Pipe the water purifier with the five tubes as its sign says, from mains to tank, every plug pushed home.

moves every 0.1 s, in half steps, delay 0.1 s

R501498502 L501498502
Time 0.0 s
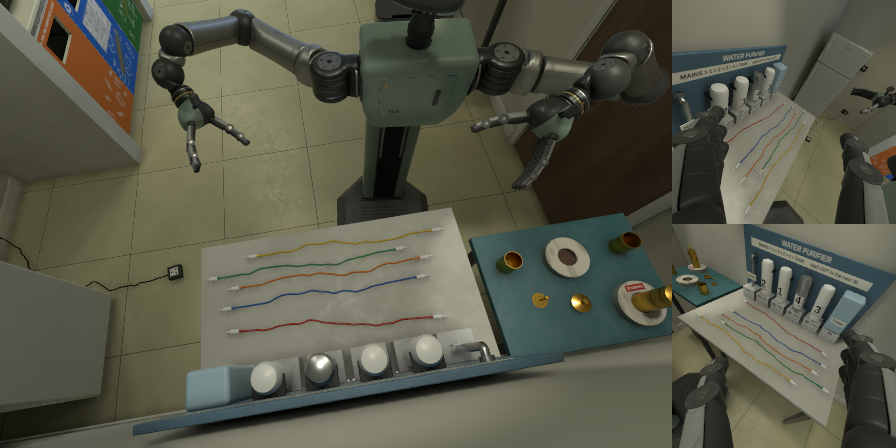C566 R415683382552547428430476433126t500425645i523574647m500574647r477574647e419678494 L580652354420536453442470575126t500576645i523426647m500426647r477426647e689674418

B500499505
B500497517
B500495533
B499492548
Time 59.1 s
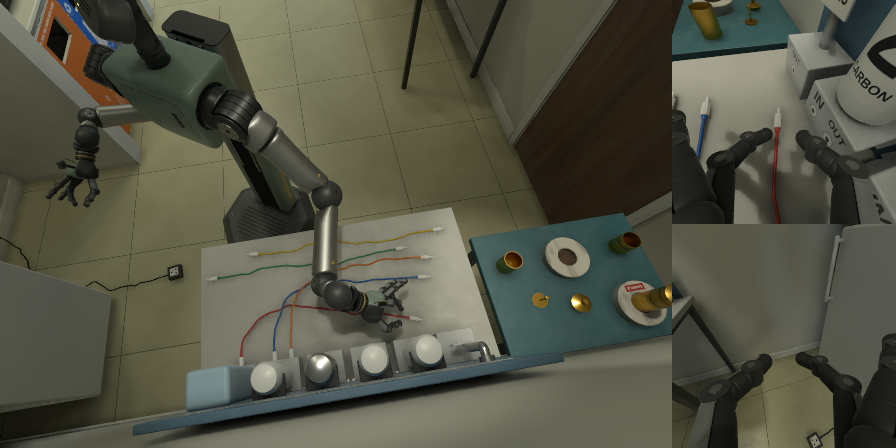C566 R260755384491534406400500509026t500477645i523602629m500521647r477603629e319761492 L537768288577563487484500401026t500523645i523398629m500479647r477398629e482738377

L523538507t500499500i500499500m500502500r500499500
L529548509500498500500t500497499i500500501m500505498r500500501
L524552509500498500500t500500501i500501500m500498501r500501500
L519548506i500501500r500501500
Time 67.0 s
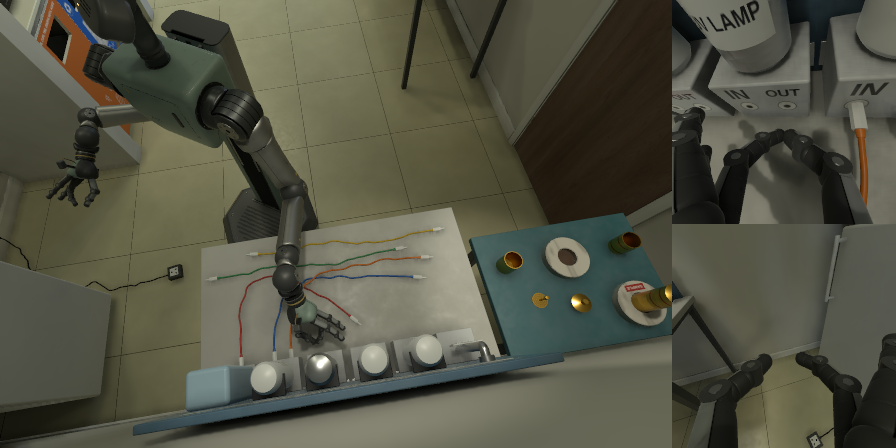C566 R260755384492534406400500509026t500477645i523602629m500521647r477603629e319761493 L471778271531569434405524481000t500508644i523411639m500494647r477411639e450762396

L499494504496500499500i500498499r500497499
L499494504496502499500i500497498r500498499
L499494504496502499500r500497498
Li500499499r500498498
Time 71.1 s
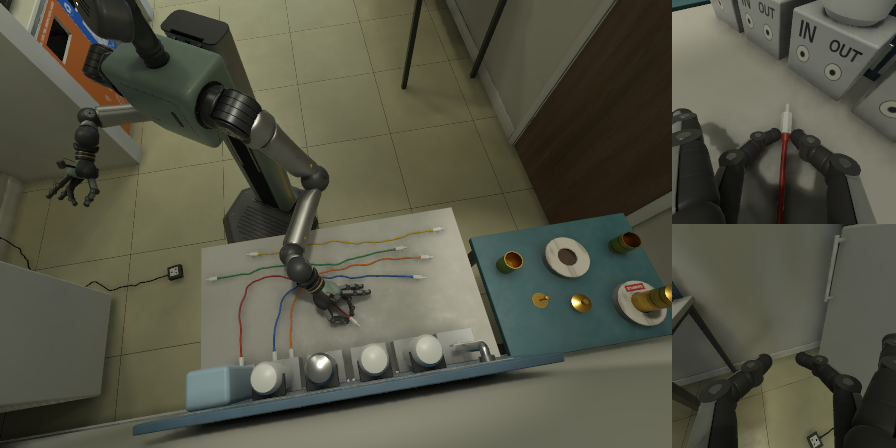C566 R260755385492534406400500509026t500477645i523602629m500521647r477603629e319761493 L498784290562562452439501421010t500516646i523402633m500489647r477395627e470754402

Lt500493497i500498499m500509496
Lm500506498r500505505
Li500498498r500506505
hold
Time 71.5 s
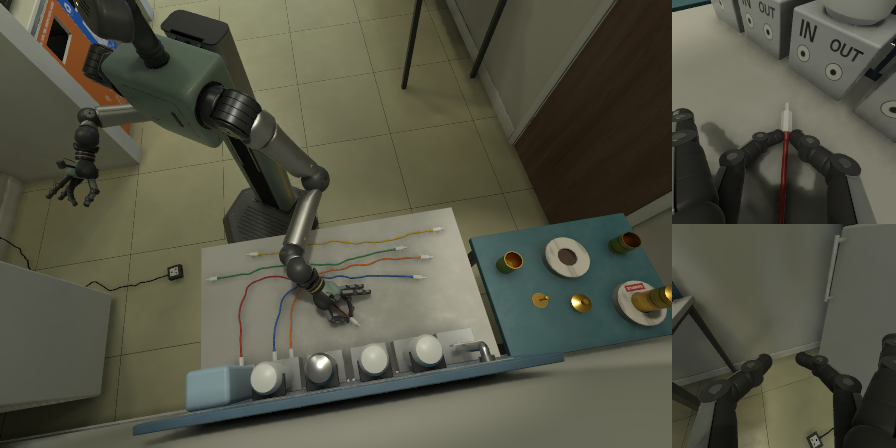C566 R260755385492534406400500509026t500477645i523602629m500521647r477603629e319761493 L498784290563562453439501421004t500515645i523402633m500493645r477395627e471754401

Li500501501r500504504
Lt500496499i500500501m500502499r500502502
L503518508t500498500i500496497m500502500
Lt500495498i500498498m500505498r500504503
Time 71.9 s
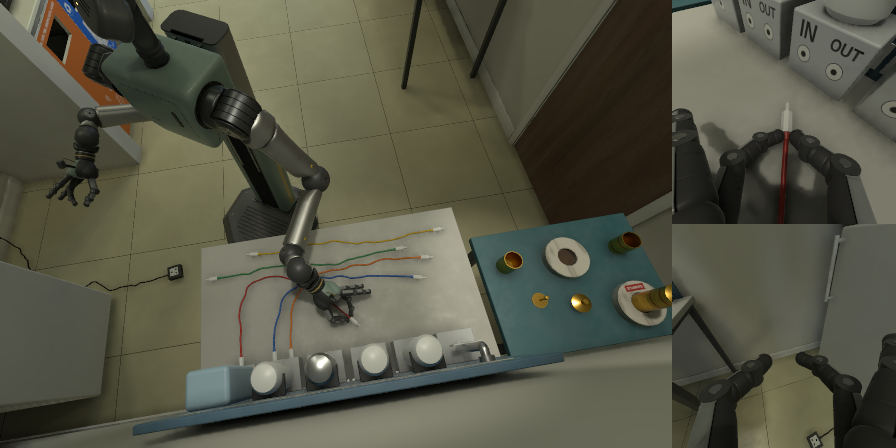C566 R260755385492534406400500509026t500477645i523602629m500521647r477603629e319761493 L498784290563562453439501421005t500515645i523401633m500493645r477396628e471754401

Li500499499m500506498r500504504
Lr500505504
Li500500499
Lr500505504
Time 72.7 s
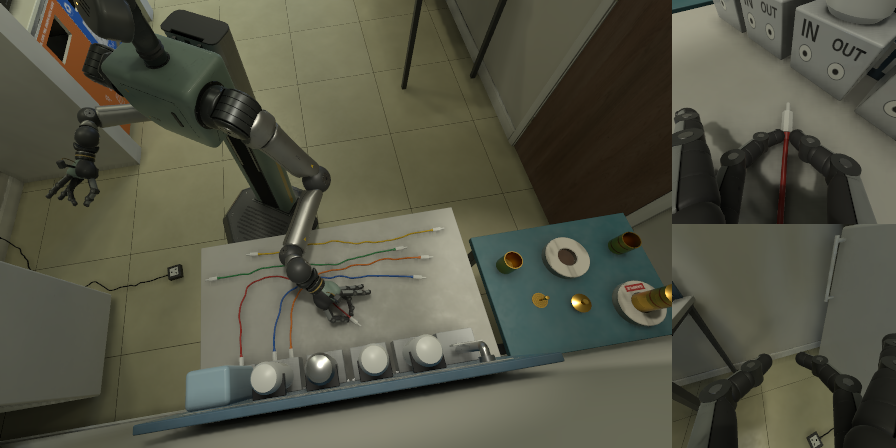C566 R260755385492534406400500509026t500477645i523602629m500521647r477603629e319761493 L498784291563562454440502420004t500515644i523403634m500493645r477398629e472753401

Lt500496499i500497497m500506498r500502502
Li500500499r500503503
Lt500496499i500501501r500505504
Lt500495498m500507497
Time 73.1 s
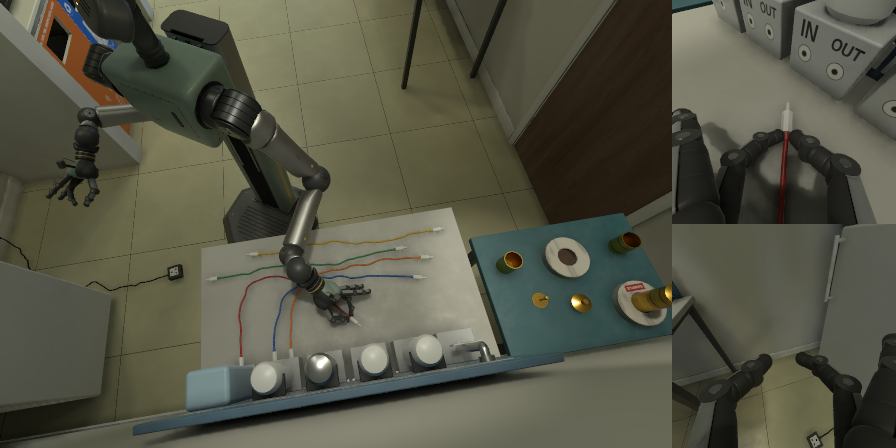C566 R260755385492534406400500509026t500477645i523602629m500521647r477603629e319761493 L498784291563562453439502420004t500515644i523403634m500493646r477396628e471753401

Lt500494498i500499499m500509496r500506505
hold
L500518506t500492497i500501501m500511495
L500510506i500503502m500512495
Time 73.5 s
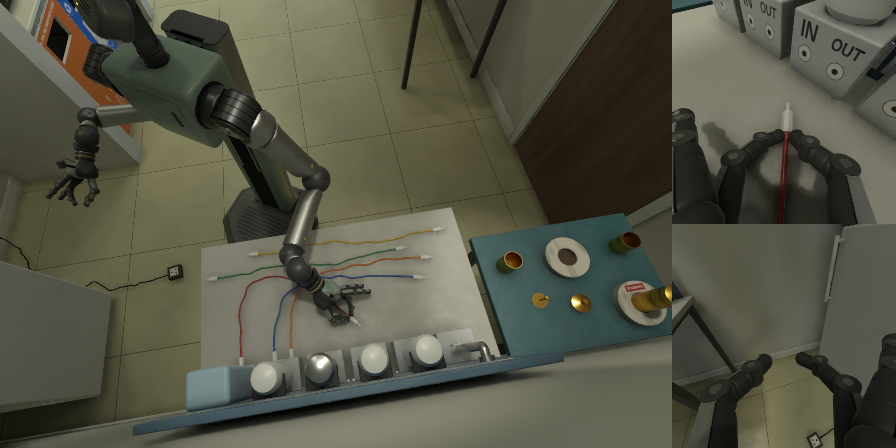C566 R260755385492534406400500509026t500477645i523602629m500521647r477603629e319761493 L498784291563562453439502420004t500515644i523403634m500494645r477397628e471753401

L498502507t500491497i500504503m500513494
L498488507497502503500t500490496m500514493r500506505
L495470504496508501500t500489495i500504503m500515492r500506505
L482450496499520496500t500488495m500517491r500506505
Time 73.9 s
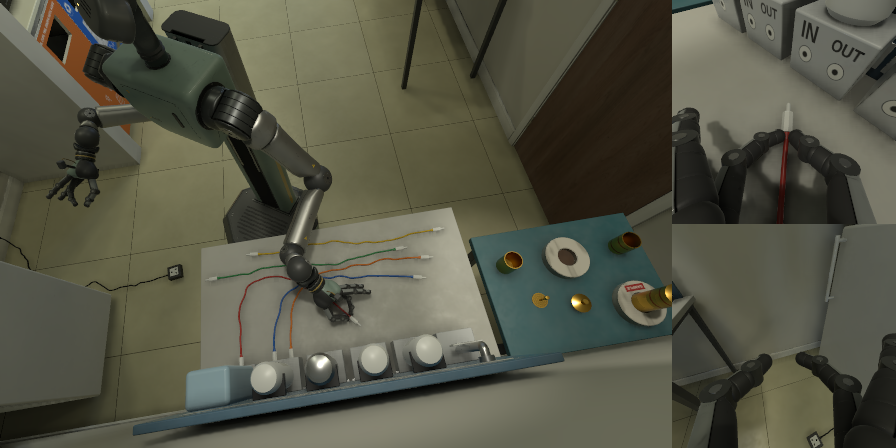C566 R260755384492534406400500509026t500477645i523602629m500521647r477603629e319761493 L498782291562563453438502421003t500514644i523406636m500494645r477401632e472753401

L461440490504534492500i500504503m500518491r500506505e497502528
L442446490507546489500t500492497i500505503m500512495r500507505
L428464495508552487500t500491496m500513493r500507505
L424486494509552484500t500493498i500503502m500510496r500506504
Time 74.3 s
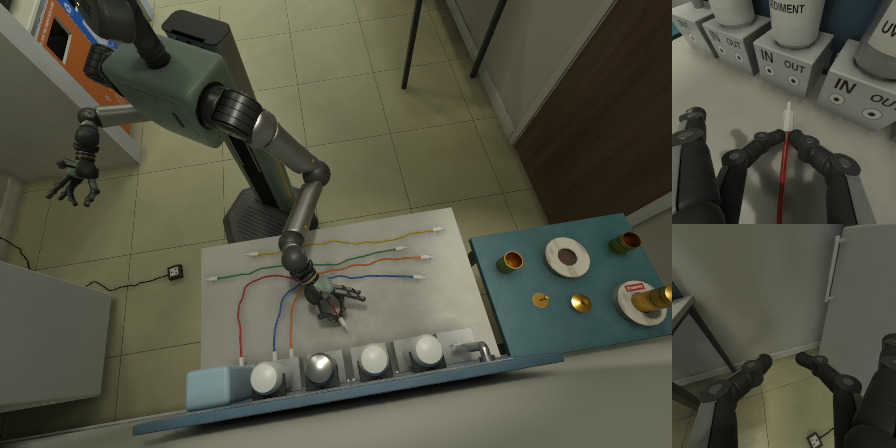C566 R260755385492534406400500509026t500477645i523602629m500521647r477603629e319761493 L488772289551562440420509441003t500514644i523412640m500494646r477408638e471754407

L427502491509550484500t500496499m500506498r500503502
L438514479509544489500i500499499r500499499e436528511
L451518468508538491500t500495498i500496497r500497497
L473516465504528494500i500495496m500507497r500496497
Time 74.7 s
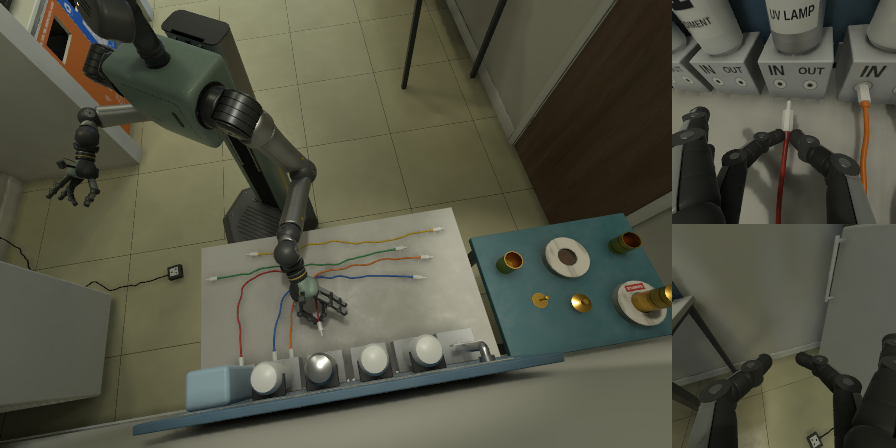C566 R260755385492534406400500509026t500477645i523602629m500521647r477603629e319761493 L473773285534562429406521473004t500515645i523413641m500494646r477412640e458761413

L492510469501514497500i500495497r500496497
L498504482499506498500i500496497r500497498
L498500494500502500500i500498499
Lt500494498i500501501m500508497r500501501
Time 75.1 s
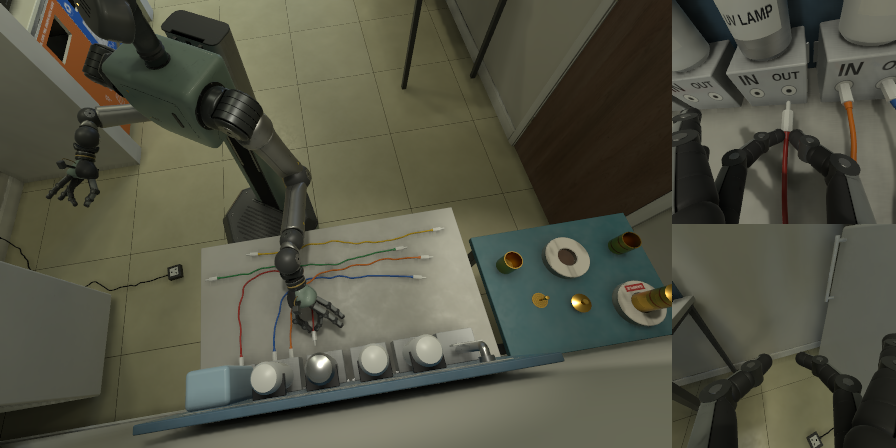C566 R260755384492534406400500509026t500477645i523602629m500521647r477603629e319761493 L470775280528562427404524484004t500515645i523407637m500494646r477408637e452763409

L501498504500500500500t500493498i500504503m500509496r500504503
Lt500492497i500503502m500511495r500507504
L501498502t500491496i500503502m500512494r500506504
L500498500t500493497i500503502m500509496r500506503
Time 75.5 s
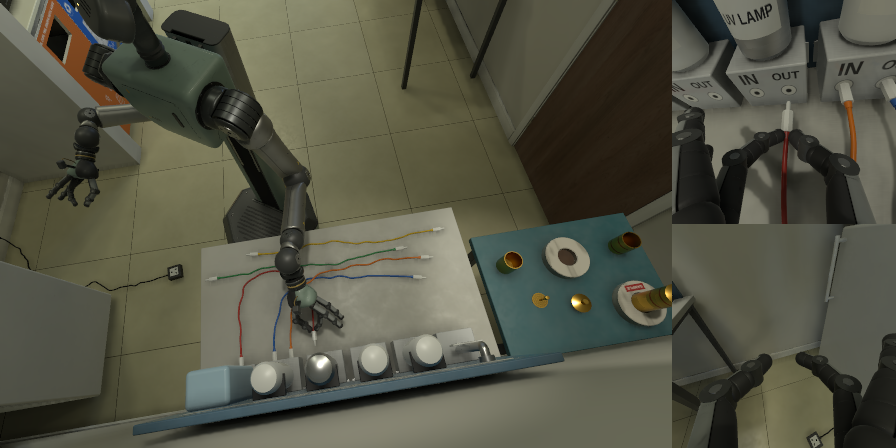C566 R260755385492534406400500509026t500477645i523602629m500521647r477603629e319761493 L470775280528563427404524484003t500514645i523410639m500494646r477412640e452763409

L502498495503500501500t500495498i500501501m500507497r500502501
L503500490506498500500i500499499r500498499
L505500484507498502500i500497498r500496498
L506500481507498502500i500496497r500496498
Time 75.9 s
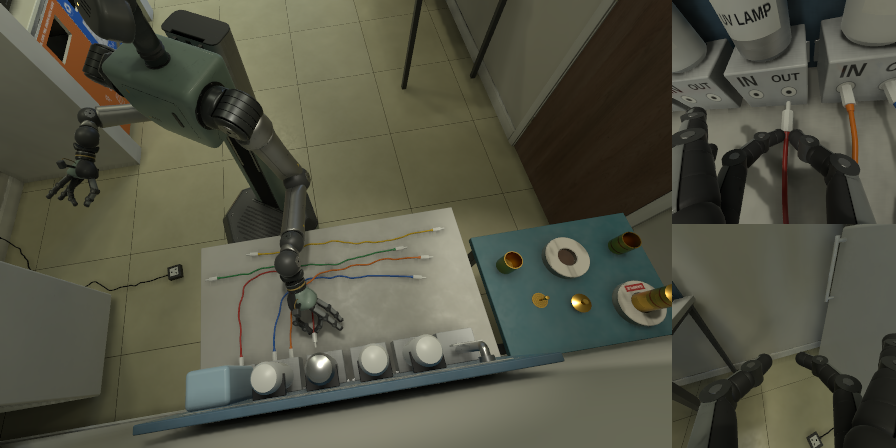C566 R260755385492534406400500509026t500477645i523602629m500521647r477603629e319761493 L471775278528565429404524484003t500514645i523410640m500494646r477414641e452763407

L504500482i500498499
L505498484
L502496482i500499499r500499499
L502498482500500500500i500498498
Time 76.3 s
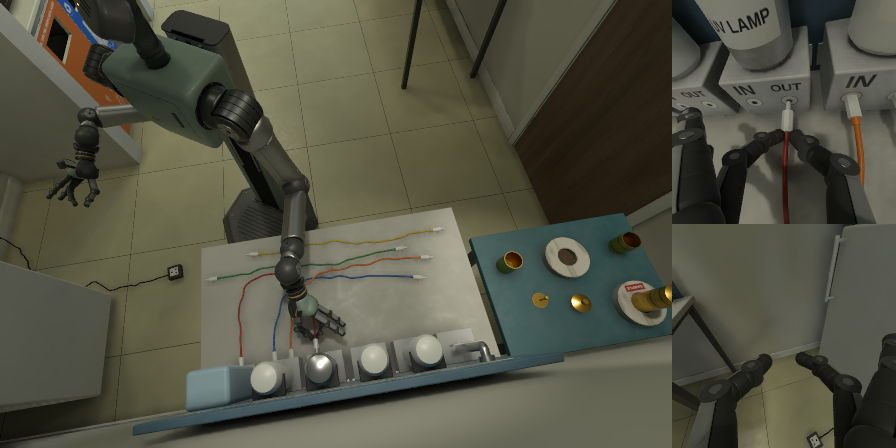C566 R260755385492534406400500509026t500477645i523602629m500521647r477603629e319761493 L472775274528567431404524484003t500514645i523407637m500494646r477411640e451763401

L502498480
L503498478500500500500i500496497
L504502475i500495496r500499499
L507504470i500494496r500498499
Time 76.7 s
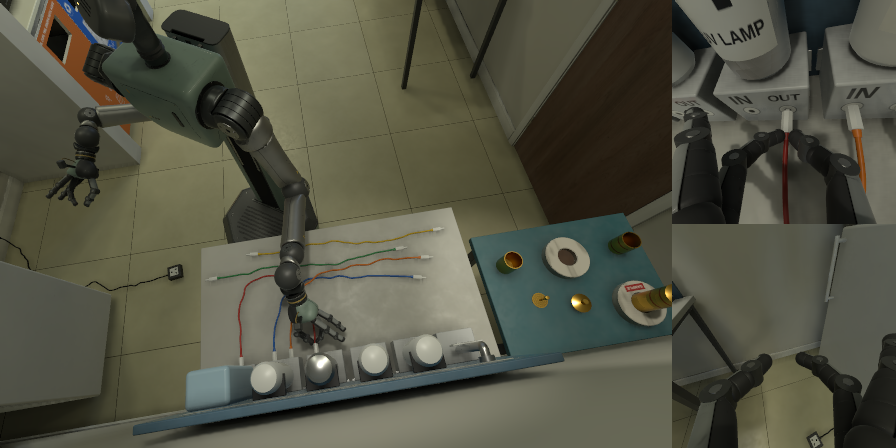C566 R260755385492534406400500509026t500477645i523602629m500521647r477603629e319761493 L472776270528567432404524484003t500514645i523409639m500494646r477410639e452762397

L507502466r500497498
L507502464i500495496
L507502464i500496496r500498498
L508502468r500498499e511492483
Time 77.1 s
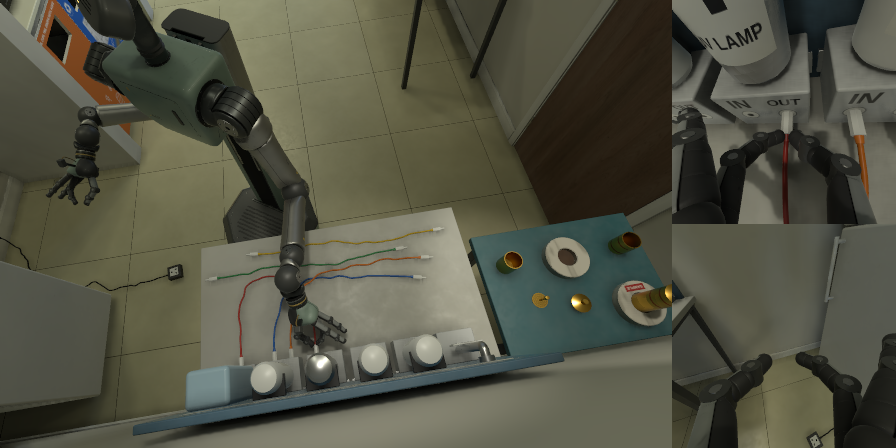C566 R260755386492534406400500509026t500477645i523602629m500521647r477603629e319761493 L472776269529568433404524484003t500514644i523406636m500494645r477408637e452761394

L506502479i500496497r500498499
L505502490
L503502501
L499502511
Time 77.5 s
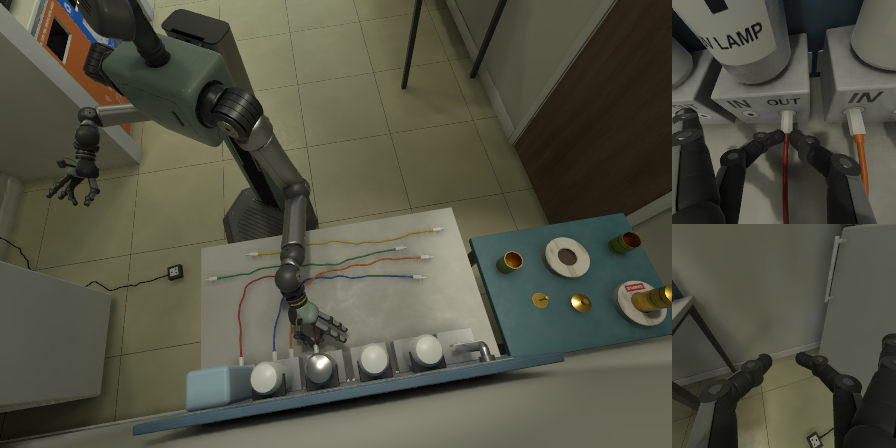C566 R260755385492534406400500509026t500477645i523602629m500521647r477603629e319761493 L472776269528567432404524484003t500514644i523404635m500494645r477406636e453761395

L499502511
hold
hold
L501500504
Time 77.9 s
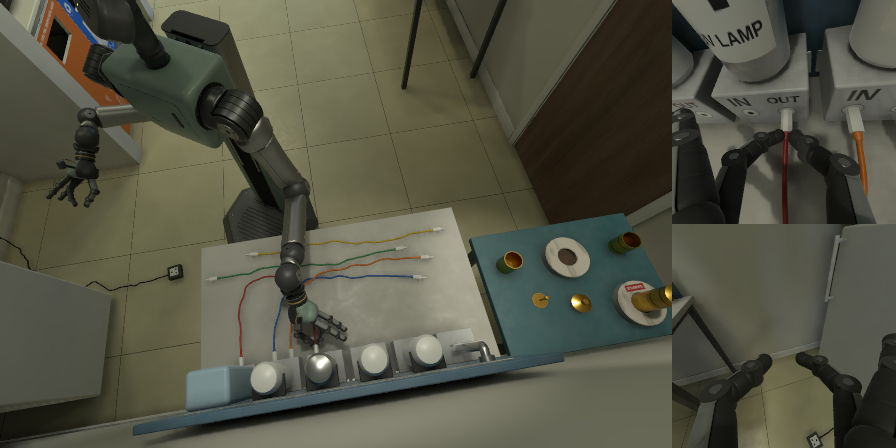C566 R260755384492534406400500509026t500477645i523602629m500521647r477603629e319761492 L472776270528567431404524484003t500514644i523402634m500493646r477406636e452762397

L501498504t500498499i500498498m500502498r500498498
L501496504t500504500i500496497m500493500r500494495
L500492506t500508500m500486500r500492494
L500482513t500508500m500486501
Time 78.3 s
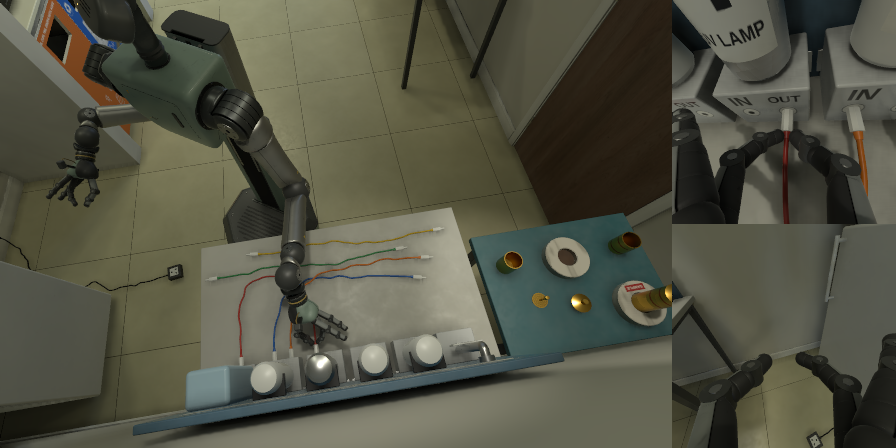C566 R260755385492534406400500509026t500477645i523602629m500521647r477603629e319761493 L472775270528567431404524484008t500516645i523401632m500491645r477402633e452762397

L499470522500498500500i500497497
L506454536498494501500
L521442550496486501500
L549454563494470502500
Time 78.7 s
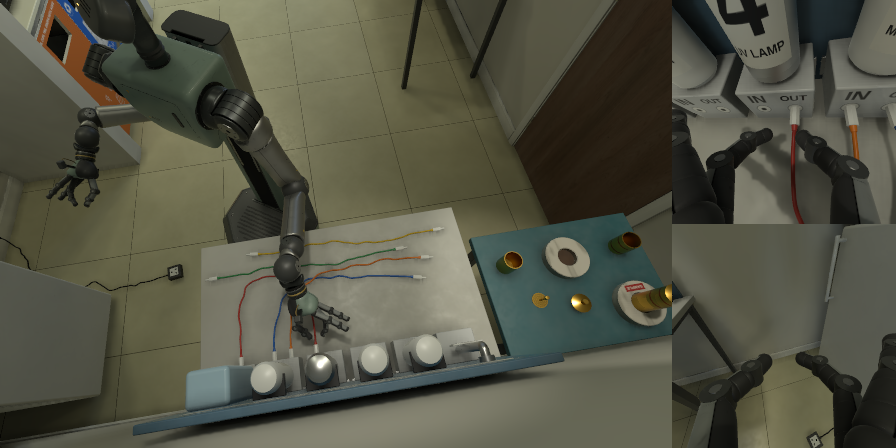C566 R260755385492534406400500509026t500477645i523602629m500521647r477603629e319761493 L473768276530566432405523480026t500522645i523398629m500479646r477397629e451762399

L579472570493454504500
L595486573491448505500
L599492572489446506500
L598496570489446504500
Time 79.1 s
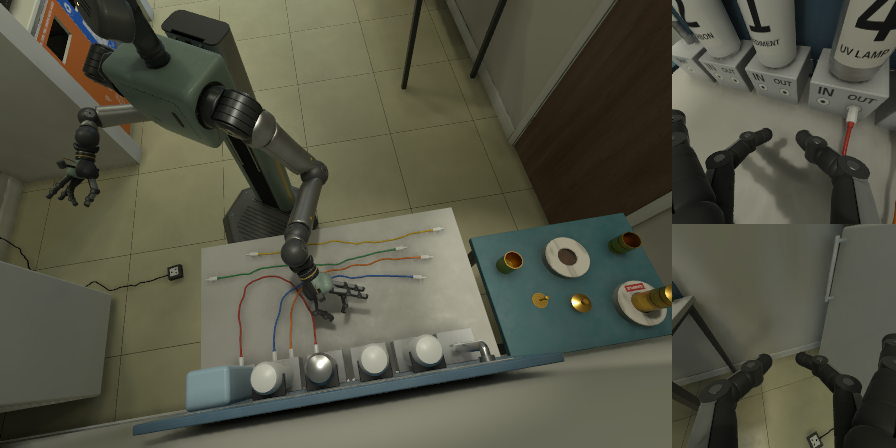C566 R260755385492534406400500509026t500477645i523602629m500521647r477603629e319761493 L492762291550564442416518448026t500523645i523397629m500479646r477397629e469755408

L599502572489444504500
L601508571489442504500
L603514572491442505500
L602518571491442505500
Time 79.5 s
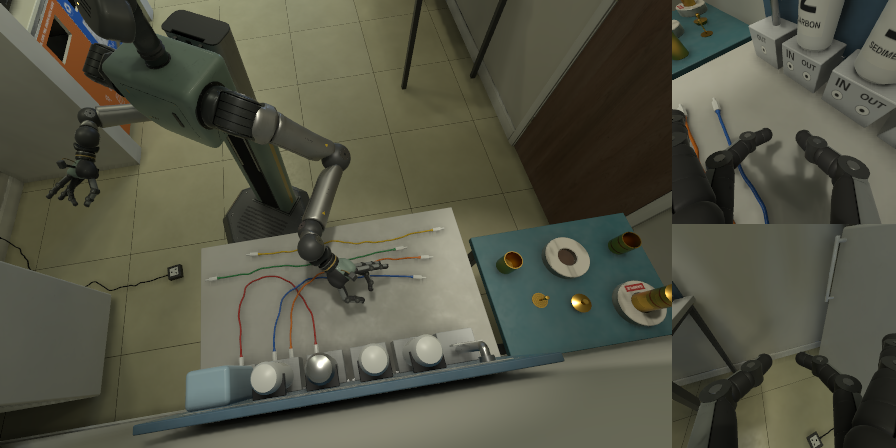C566 R260755385492534406400500509026t500477645i523602629m500521647r477603629e319761493 L515763306568562461445510417026t500523645i523397629m500479646r477397629e488739413

L597522566491444503500e520472504
L591522562491450503500
L576518554492458503500
L553512539494470502500
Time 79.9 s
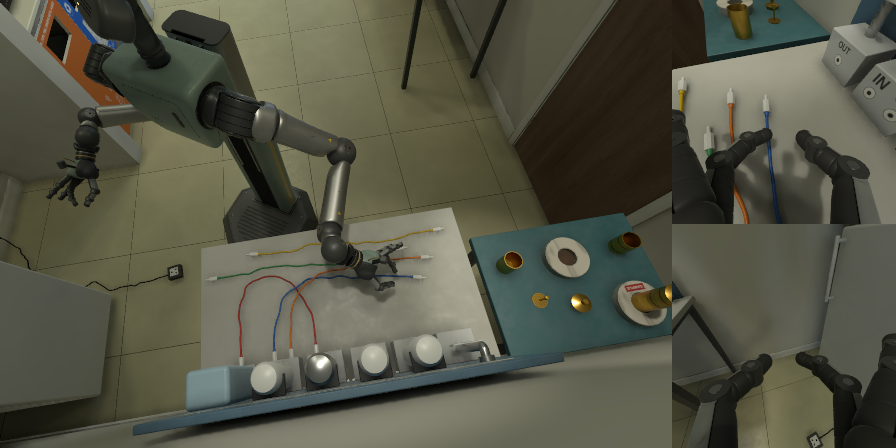C566 R260755385492534406400500509026t500477645i523602629m500521647r477603629e319761493 L536768320576563485480502402026t500523645i523397629m500479646r477397629e493734415

L534506524498480501500
L515502512500490500500
L503498503
hold
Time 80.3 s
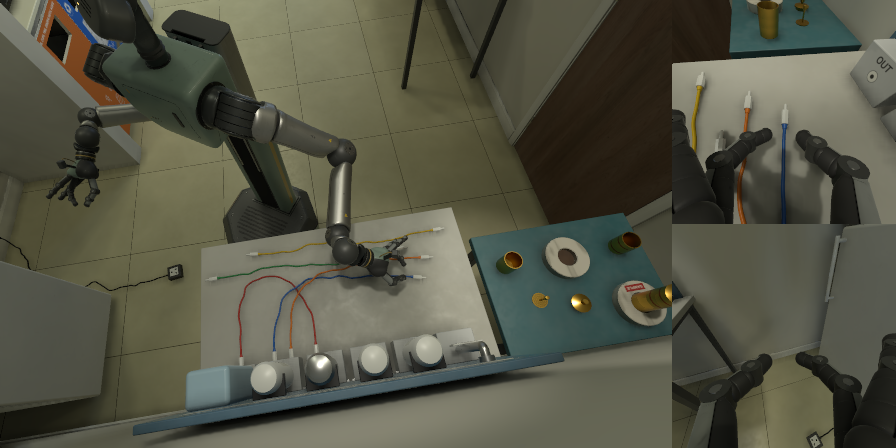C566 R260755385492534406400500509026t500477645i523602629m500521647r477603629e319761493 L542770324577563494493500400026t500523645i523397629m500479646r477397629e493734414

hold
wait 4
L504510501t500497500m500503500
L515522499t500496499i500501501m500507498r500501501
L527536497498498501500t500499500i500500501m500501500r500500499
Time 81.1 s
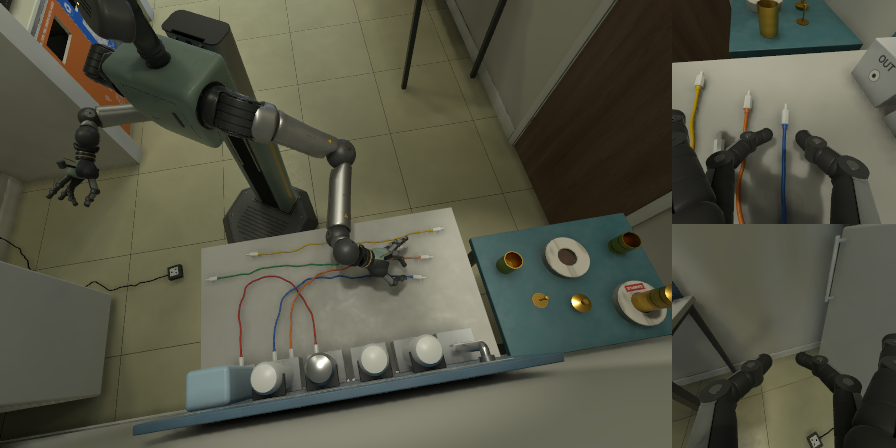C566 R260755385492534406400500509026t500477645i523602629m500521647r477603629e319761493 L543772324577563494493500400024t500522645i523397629m500480646r477397629e493734413

L535544497t500498499m500503499
L528548497500498500500t500491497i500504503m500513495r500502502
L518544498t500499500i500501500m500501500r500498498
L511540501t500493498i500501500m500509497r500503502
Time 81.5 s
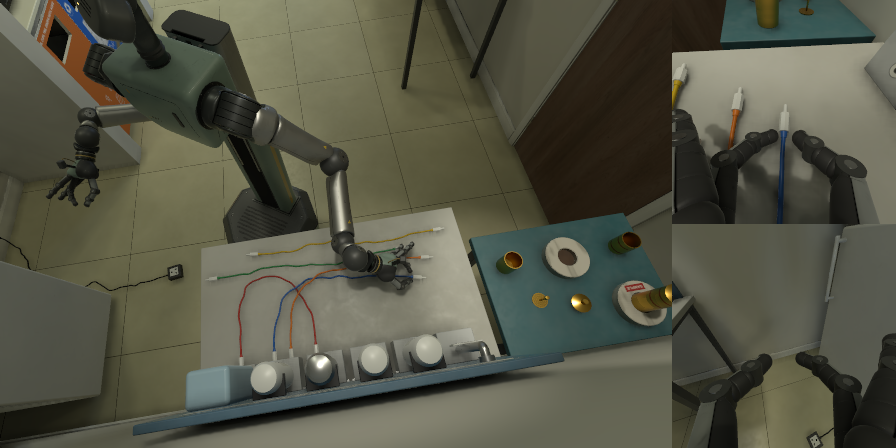C566 R260755385492534406400500509026t500477645i523602629m500521647r477603629e319761493 L549780323577563496494501400010t500517643i523401632m500489643r477395627e487741411

L507540502t500503502i500495496m500495503r500505505
L504532501t500499502m500499503
Lt500499502m500499503
Lt500498501m500503501
